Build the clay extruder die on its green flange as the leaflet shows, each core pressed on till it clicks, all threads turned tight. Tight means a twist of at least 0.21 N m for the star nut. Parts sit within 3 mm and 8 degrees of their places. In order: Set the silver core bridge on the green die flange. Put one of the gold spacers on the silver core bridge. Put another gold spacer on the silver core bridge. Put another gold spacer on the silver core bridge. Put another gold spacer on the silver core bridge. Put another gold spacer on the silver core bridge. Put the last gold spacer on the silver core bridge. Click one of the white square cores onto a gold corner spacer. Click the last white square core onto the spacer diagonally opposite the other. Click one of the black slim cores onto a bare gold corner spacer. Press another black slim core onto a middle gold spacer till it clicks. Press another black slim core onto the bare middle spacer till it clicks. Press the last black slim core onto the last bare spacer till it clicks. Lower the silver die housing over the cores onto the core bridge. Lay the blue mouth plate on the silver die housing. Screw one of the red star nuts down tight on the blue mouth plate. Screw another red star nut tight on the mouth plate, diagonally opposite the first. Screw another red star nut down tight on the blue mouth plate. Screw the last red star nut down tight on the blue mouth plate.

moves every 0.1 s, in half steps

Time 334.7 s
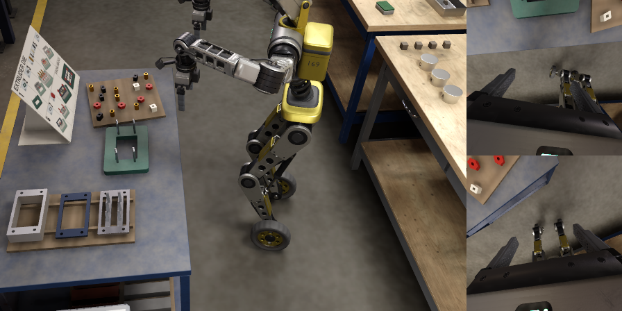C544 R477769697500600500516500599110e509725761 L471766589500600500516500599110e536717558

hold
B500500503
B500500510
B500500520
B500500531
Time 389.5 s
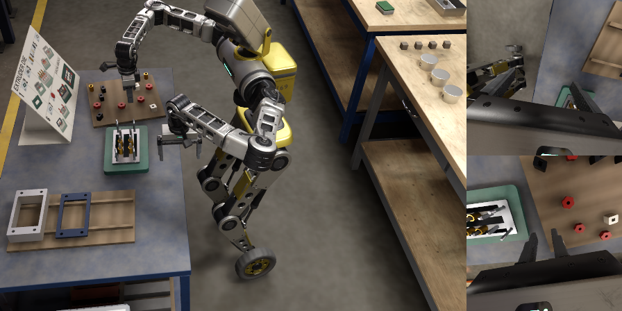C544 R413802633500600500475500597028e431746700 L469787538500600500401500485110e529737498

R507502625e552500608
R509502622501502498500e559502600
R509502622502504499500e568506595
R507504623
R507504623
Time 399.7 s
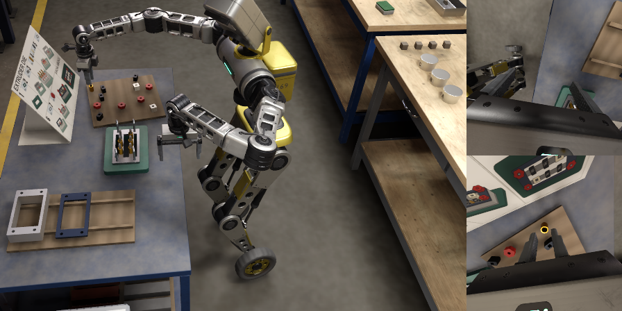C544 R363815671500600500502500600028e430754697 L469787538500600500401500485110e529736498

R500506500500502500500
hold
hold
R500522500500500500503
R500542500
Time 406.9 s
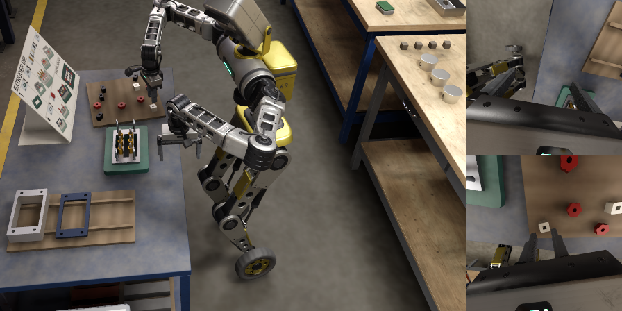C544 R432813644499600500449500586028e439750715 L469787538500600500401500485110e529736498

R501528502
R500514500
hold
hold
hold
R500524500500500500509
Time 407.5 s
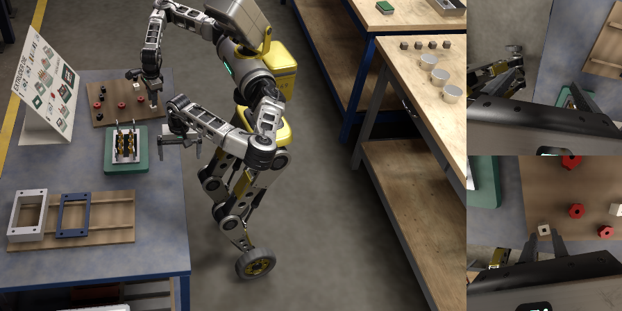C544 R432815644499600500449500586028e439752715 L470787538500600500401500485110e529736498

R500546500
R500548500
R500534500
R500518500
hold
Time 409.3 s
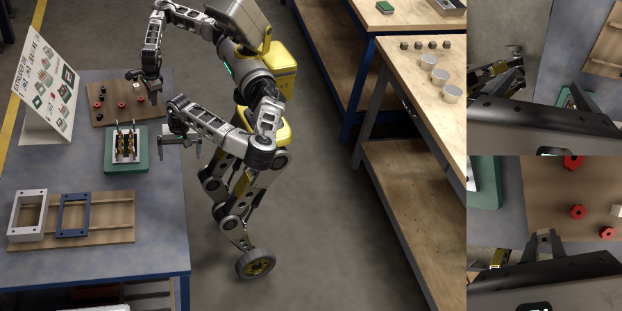C544 R432813642500600500449500586023e438751714 L470787538500600500401500485110e529736498

R489440428502512499500e462468430
R483458401502516499500e455476404
R481468387500518500500
R480478383498520501500
R480488381498520501500
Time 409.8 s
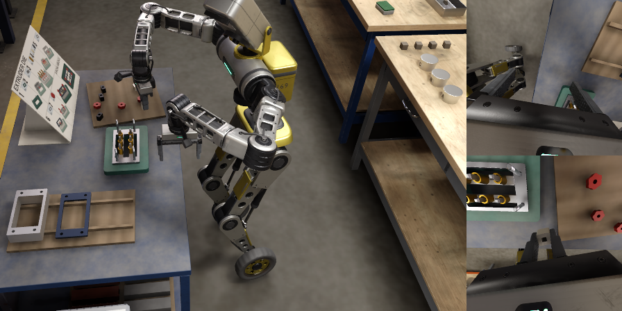C544 R428802617500600501463500593023e428745689 L469787538500600500401500485110e529736498

R479496379498520501500
R479500379498520501500
R480502383499518502500
R481504391499516502500
R483510409499514502500
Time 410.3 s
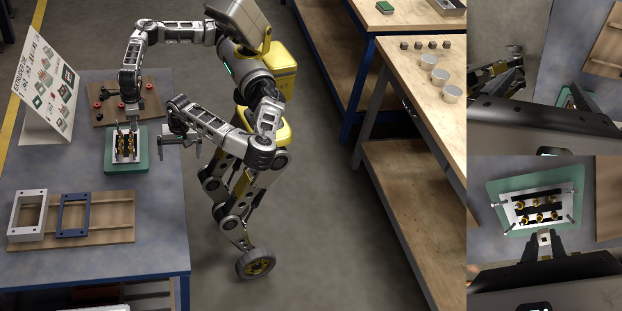C544 R422801586501600500479500598023e429746658 L469787538500600500401500485110e529736498

R486522433498512501500
R491526461498508501500
R493524483
R497516497
R498510501
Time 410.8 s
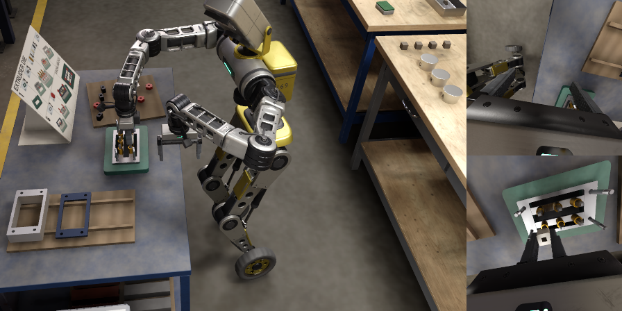C544 R420806576500600500485500599023e431749648 L469787538500600500401500485110e529736498

hold
hold
hold
R500508500
R500518500
R502524499
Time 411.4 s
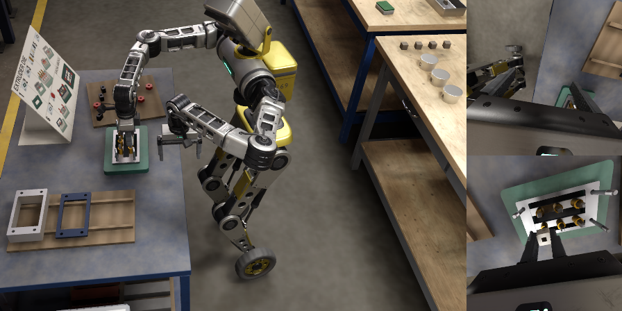C544 R420809576500600500485500599023e431750648 L470787538500600500401500485110e529736498

R502526499
R500522500
R498516501
R500516500
R500522500502500501500
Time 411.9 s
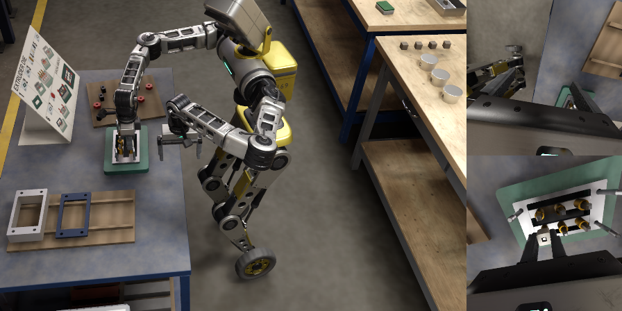C544 R420813576500600499485501599023e432752647 L470787538500600500401500485110e529736498

R500526500502500499500
hold
R498514501
R498502501
R498498501
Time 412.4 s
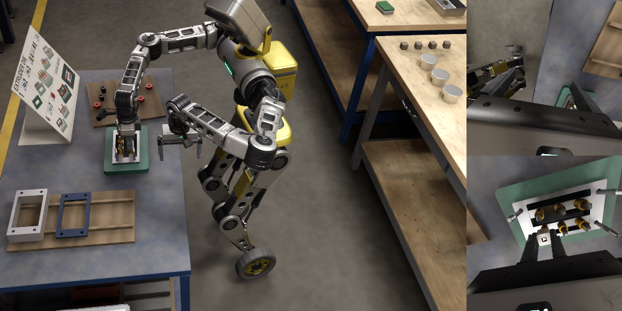C544 R421813576500600500485500599023e432752647 L470787538500600500401500485110e529736498

hold
hold
hold
R500498500500500500510
R500498500500500500509
hold
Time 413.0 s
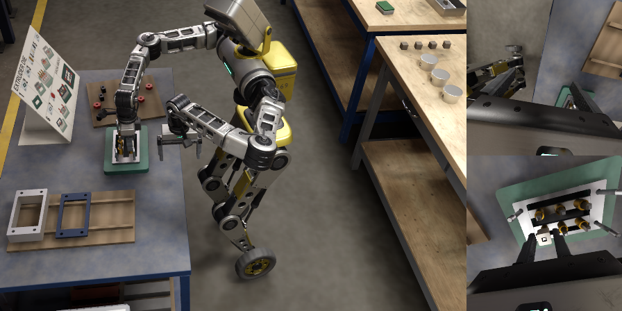C544 R420813576499600500485500599032e432752647 L469787538500600500401500485110e529736498

R500500500
R500496500
R500474500
R499450504
R498440523500498500500
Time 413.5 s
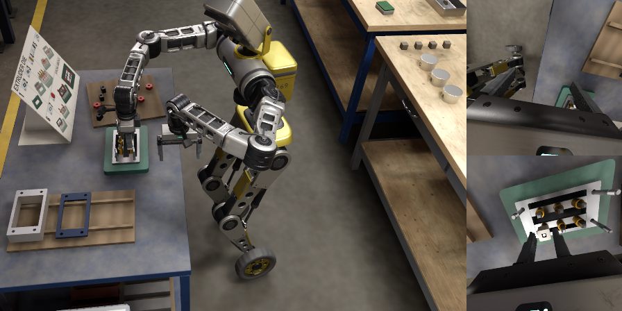C544 R420809576500600500485500599032e431749648 L469787538500600500401500485110e529736498

R494448547499496498500
R489468582500494500500
R487490611502492499500
R487502628502490499500e486492622
R486504630501490498500
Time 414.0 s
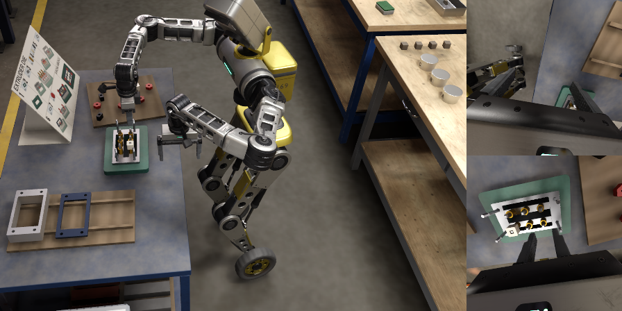C544 R418800599499600500479500598032e427745671 L469787538500600500401500485110e529737498

R486504630501490498500
R485504628500490500500
R486504630500490500500
R486504630502490499500
R486504630502490499500
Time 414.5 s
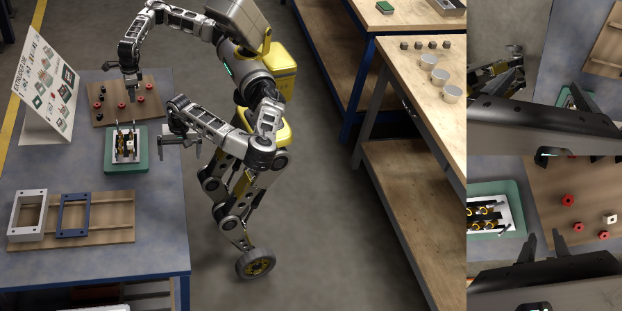C544 R415801630500600499471500596032e433746704 L469787538500600500401500485110e529737498

R485504628501490498500e555504601
R485504628501490498500e564498597
R485504626502490499500
R487508620502490499500
R487516605500492500500
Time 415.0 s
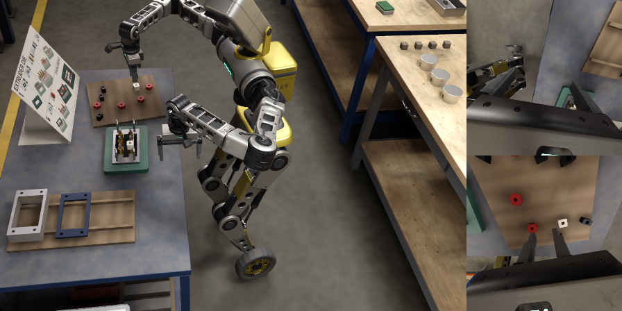C544 R411802667500600500461500592032e450748728 L470787538500600500401500485110e529737498

R492538571
R496556536502498499500
R497554513
R499538504
R500520500
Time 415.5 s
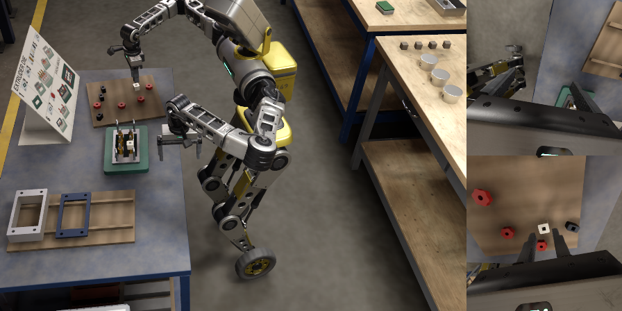C544 R410814678501600500459500591032e455751733 L469787538500600500401500485110e529737498

hold
hold
hold
R502516499498500501505
R502532499
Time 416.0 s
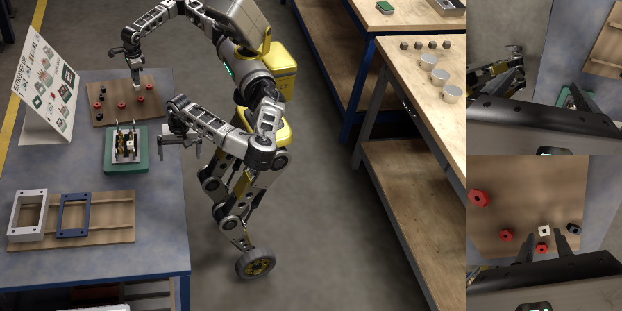C544 R410816678500600500459500591037e455751733 L470787538500600500401500485110e529737498

R502540499
R500536500501500502500
R500530500
R500522500
hold
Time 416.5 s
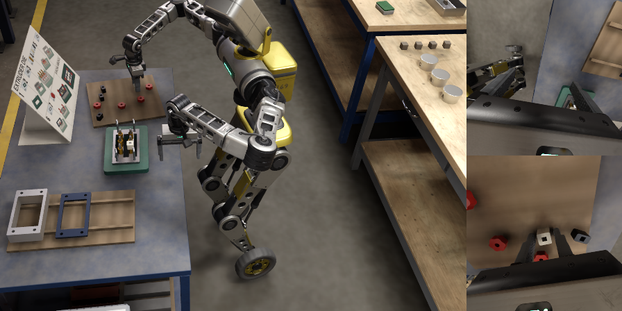C544 R410825678500600500459500591037e454753732 L469787538500600500401500485110e529737498

hold
R500500500
hold
R500500500500500500463
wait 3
R500496500
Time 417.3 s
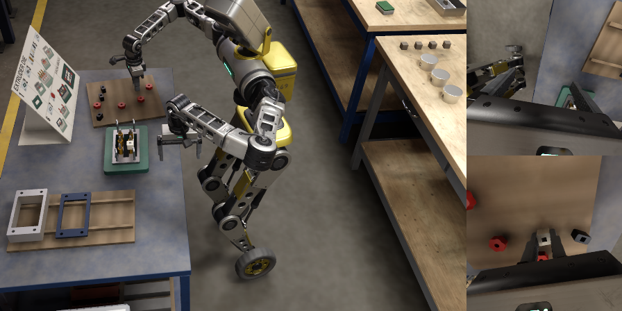C544 R410825678500600500459500591022e454753732 L469787538500600500401500485110e529737498

R500476500
R499450498
R499428488
R499420473500502500500e487480491
R500434440500506500500e467480470
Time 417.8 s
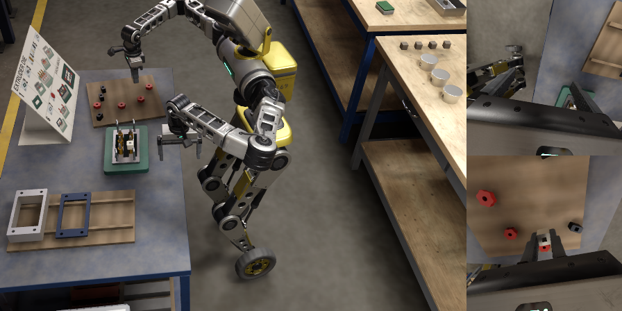C544 R410813676499600500459500591022e454751732 L470787538500600500401500485110e529736498

R498454409500510500500e443482445
R496468389499510498500e433486429
R499472382499510498500e431488415
R500480378500512500500e438486411
R499490376500512500500
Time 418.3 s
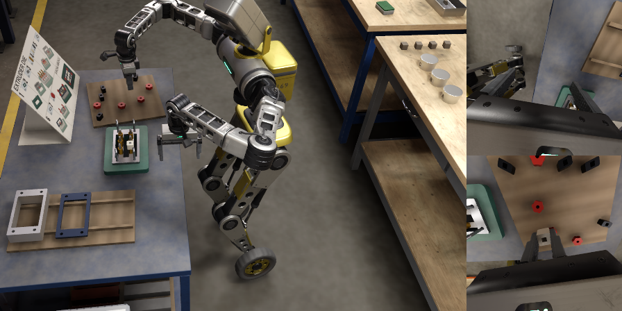C544 R409802650500600500467500594022e437746713 L469787538500600500401500485110e529736498

R497494376498512501500
R497496376498510501500
R498500378498510501500
R498502378499512502500
R497502383499512502500
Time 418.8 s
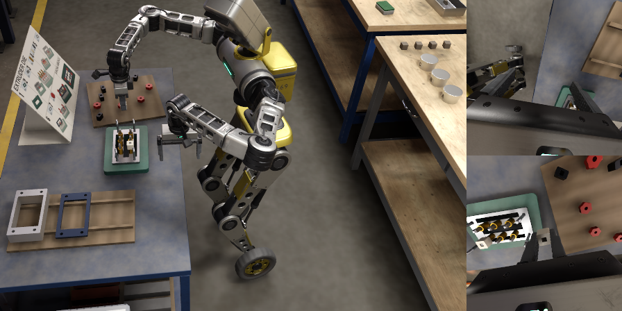C544 R409801617501600500478500597022e427746683 L469787538500600500401500485110e529737498

R498504393500510500500
R498514418500506500500
R497524445498504501500
R496524472
R499520490
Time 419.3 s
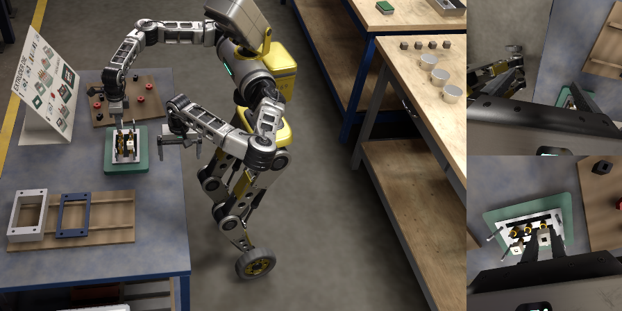C544 R408805595501600500485500599022e427748664 L470787538500600500401500485110e529737498

R499512498
hold
hold
hold
R500510500
R500518500
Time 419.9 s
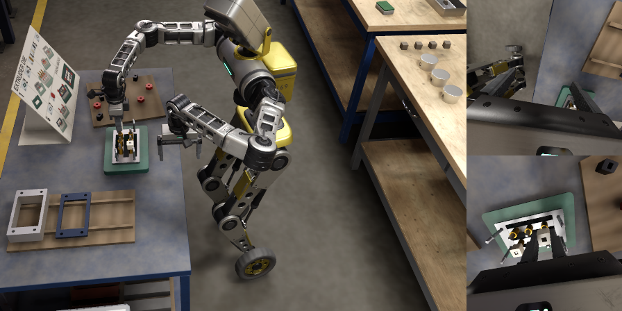C544 R408807594500600499485501599022e427749664 L470787538500600500401500485110e529737498

R500526500
R500526500501500502500
R500522500
R500516500
R500516500
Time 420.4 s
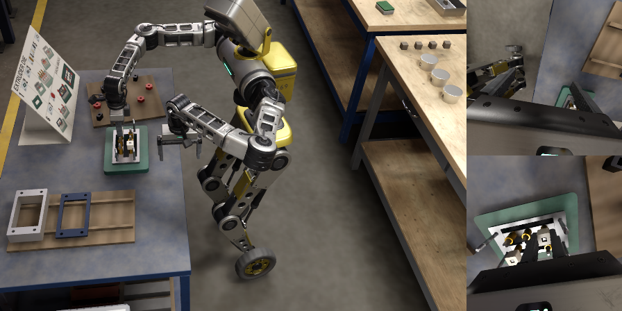C544 R408813594500600500485500599022e427752663 L470787538500600500401500485110e529737498

R500522500502500499500
R500528500
hold
R500514500
R500502500
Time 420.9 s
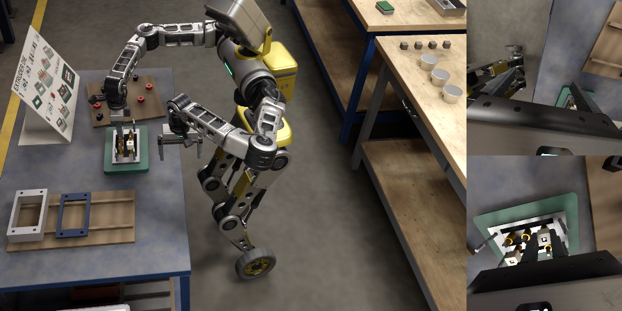C544 R408813594500600500485500599022e427752663 L470787538500600500401500485110e529737498

R500500500
hold
hold
hold
R499500498500500500510
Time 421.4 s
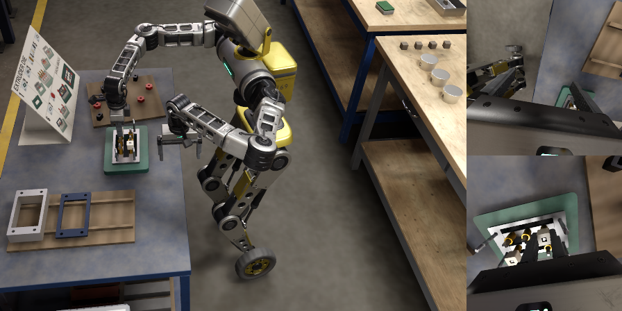C544 R408813594500600500485500599025e427752663 L470787538500600500401500485110e529737498

R499500498500500500509
R500500500
hold
R501496502
R500474500
R499450502500502500500
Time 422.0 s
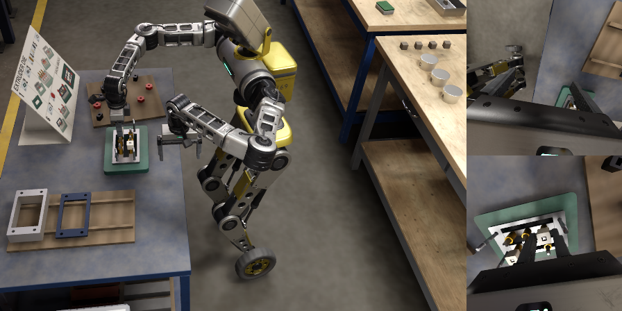C544 R408811594500600500485500599031e427751663 L469787538500600500401500485110e529737498

R490442517500510500500
R480448539500522500500
R463468570500538500500
R453488594499552498500e498486577
R447502608499560498500e503492586
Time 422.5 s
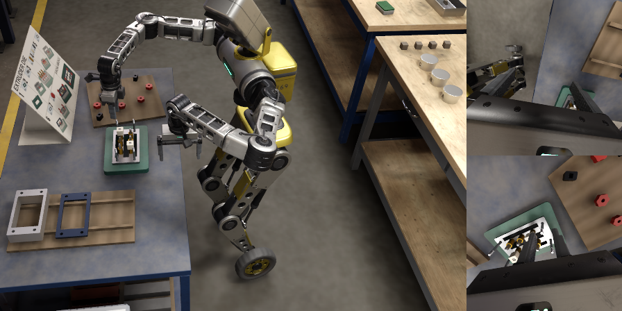C544 R401801608500600500511500599031e427745675 L470787538500600500401500485110e529737498

R443504611500562500500e506498583
R443504611500562500500e508506575
R443504611502562499500e512506567
R442506613502562499500e514504560
R443506611500562500500
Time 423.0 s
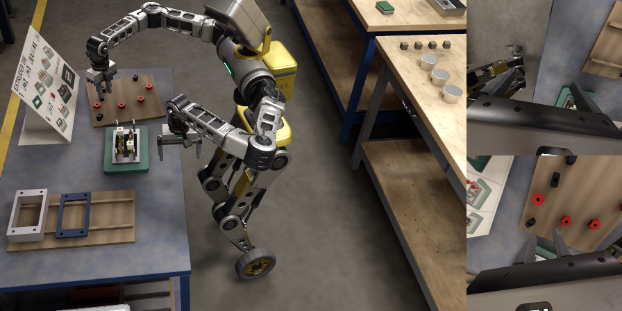C544 R386802637500600500564500577031e430746695 L470787538500600500401500485110e529736498

R449510601500558500500
R457518586500548500500
R470540558500532500500
R485556529500516500500
R494552510
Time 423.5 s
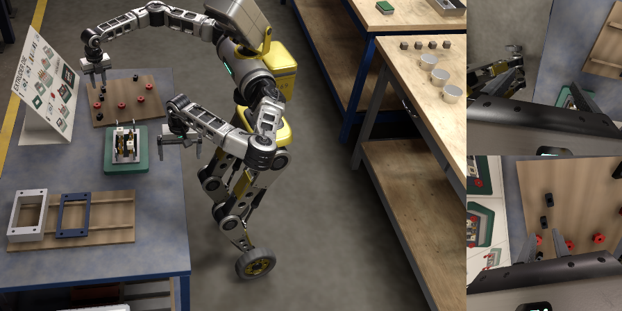C544 R377810657501600499588500548031e432750702 L470787538500600500401500485110e529736498

R499536502
R500518500501500502500
R499508498
hold
hold
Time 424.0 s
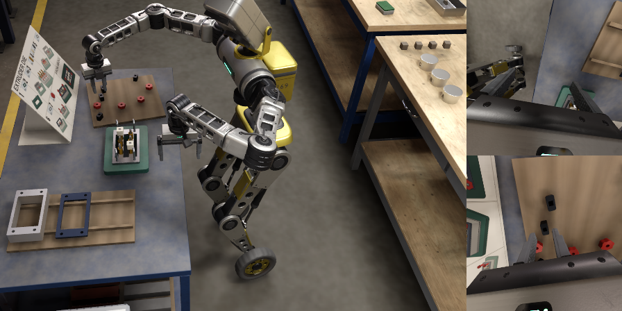C544 R376815657500600500588500548031e432752702 L469787538500600500401500485110e529736498

hold
R502514501500500500497
R502530501
R501540502
R498536501
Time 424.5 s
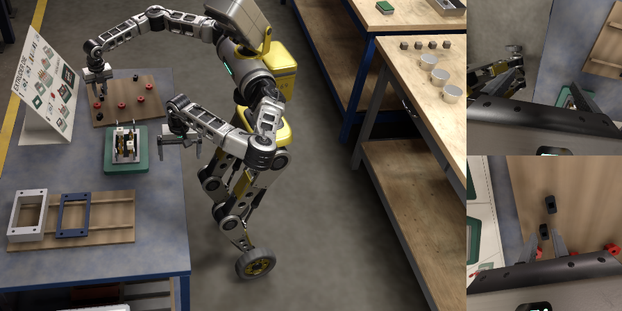C544 R376821657500600500588500548028e432754702 L469787538500600500401500485110e529736498

R500528500
R500520500
R500510500500500500500
R500504500
hold
hold
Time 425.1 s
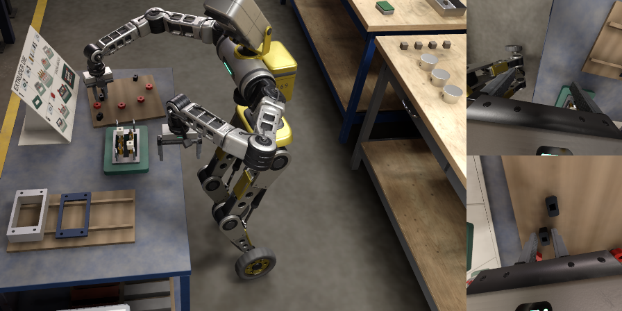C544 R376825657500600500588500548028e432756701 L470787538500600500401500485110e529736498

R500500500500500500471
hold
hold
hold
R500496500
R500472500
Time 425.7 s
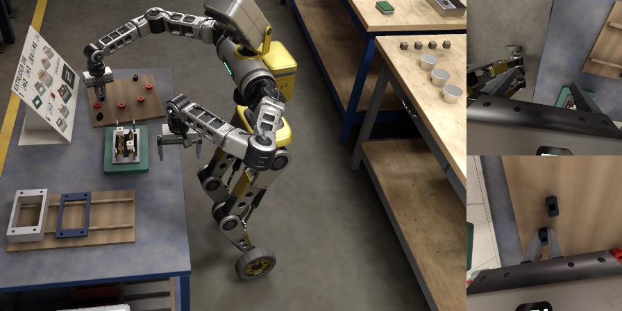C544 R377824657500600500588500548015e432756701 L469787538500600500401500485110e529736498

R499446498
R505426488500494500500
R513420472500486500500
R527434439500474500500
R539454406500462500500e484474457
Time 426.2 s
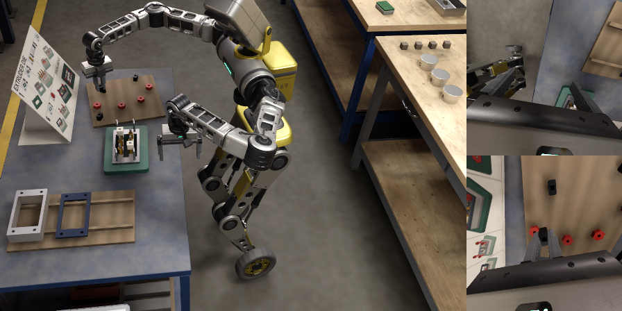C544 R381806648500600500580500560015e431749701 L470787538500600500401500485110e529736498

R546468390502454499500
R549472385502450499500
R551482382500450500500
R550490380498450499500
R551496382498450499500
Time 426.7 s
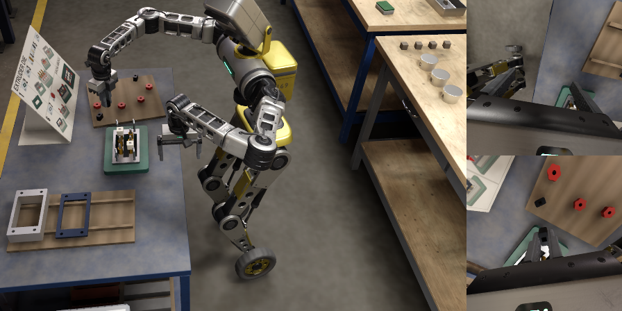C544 R393801617500600500545500589015e427746683 L470787538500600500401500485110e529736498

R551498382500450500500
R550500380500450500500
R550500380500450500500
R548500387498450501500
R544502397498454501500
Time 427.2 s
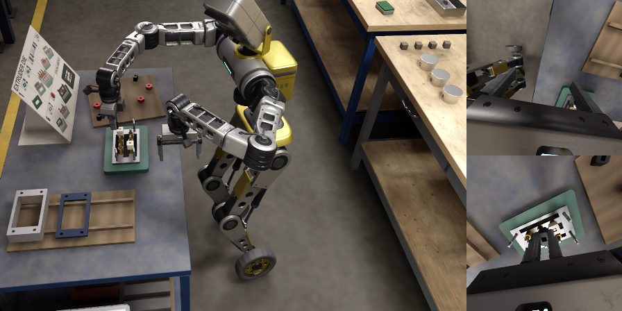C544 R407801586500600500500500600015e429746656 L469787538500600500401500485110e529736498

R535512418498464501500
R525522441500476500500
R512526470500488500500
R503522489
R499512498499498502500
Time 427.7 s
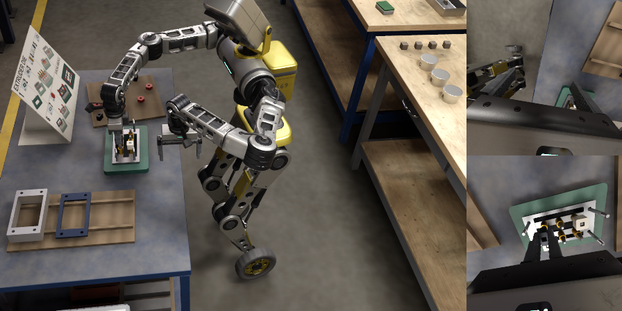C544 R411806575500600500485500599015e433749643 L469787538500600500401500485110e529736498

hold
R500500500500500500500
hold
hold
R502508499500502500500
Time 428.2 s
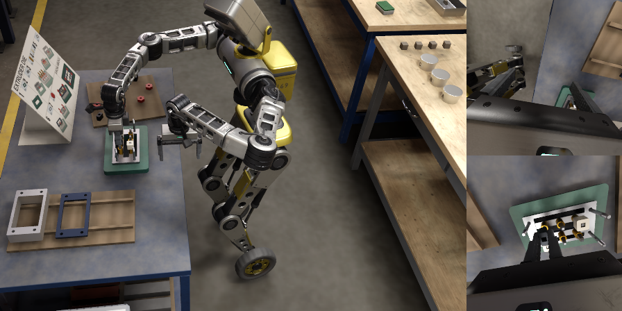C544 R411807575500600500485500599015e433749643 L469787538500600500401500485110e529736498

R502518501
R501524502
R498526501
R499522498
R500516500
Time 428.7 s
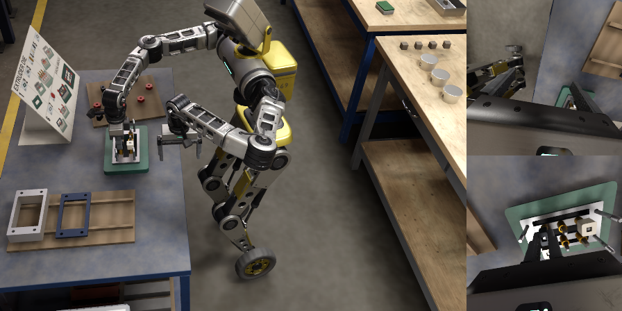C544 R411812575500600500485500599015e433752643 L469787538500600500401500485110e529736498

R500516500
R500520500
R500524500
R500526500
R500512500
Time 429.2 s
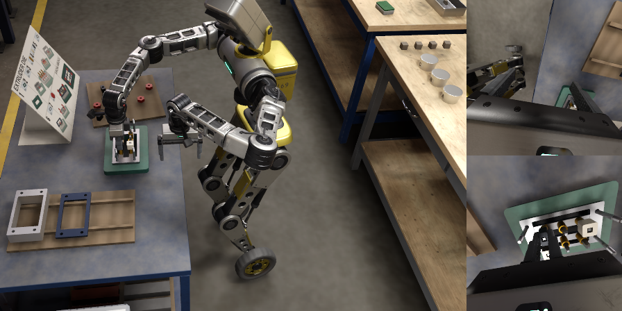C544 R411813575500600500485500599015e434753643 L470787538500600500401500485110e529736498

R500500500
R500498500
hold
hold
hold
R500498500500500500510
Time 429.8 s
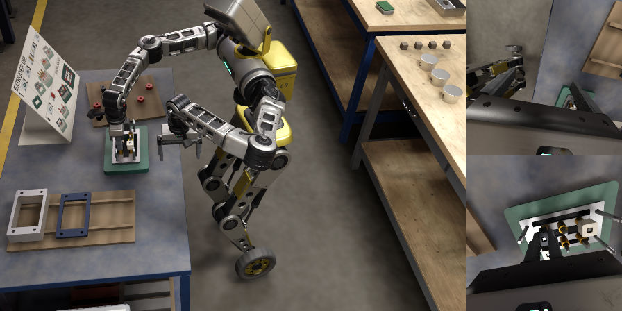C544 R411813575500600500485500599015e433753643 L470787538500600500401500485110e529736498

R500498500500500500509
hold
hold
R500496500
R500474500
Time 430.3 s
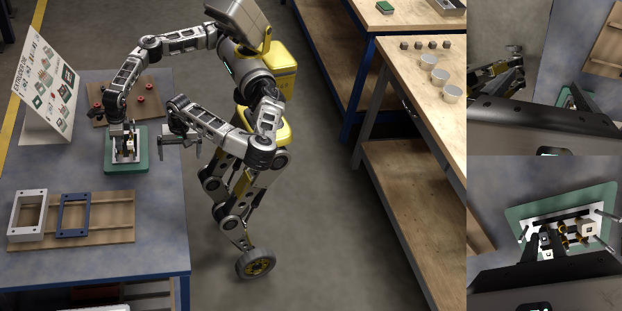C544 R411812575500600500485500599024e433753643 L469787538500600500401500485110e529736498

R499450504500502500500
R491440521500508500500
R483446544500516500500
R470470579499528498500
R461492606499538498500
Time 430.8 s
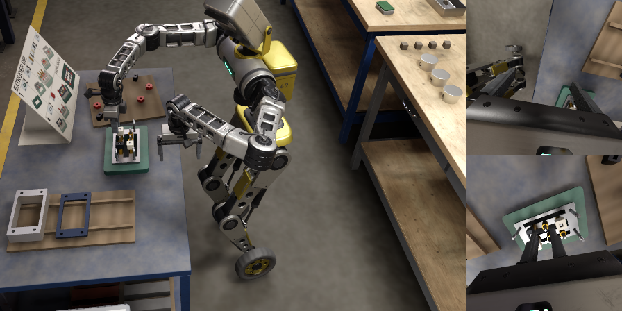C544 R407800587500600500501500600024e430746653 L470787538500600500401500485110e529736498

R454502620500542500500
R455502622500542500500e488490607
R454502620502542499500e497492602 Le500502500
R454502620501544498500
R454502620499544498500
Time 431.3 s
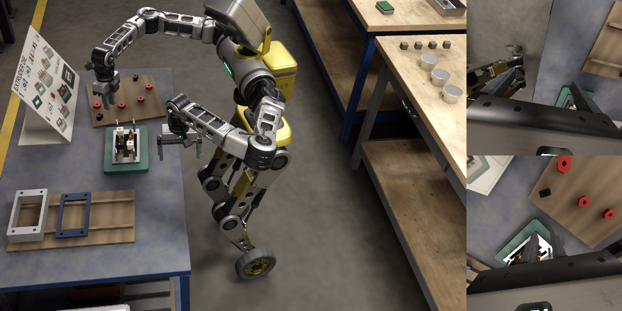C544 R396801616500600499536500593024e427745681 L469787538500600500401500485110e529736498

R455506622500544500500
R454504620502542499500
R454504620502542499500
R455502622500544500500
R456502620500544500500
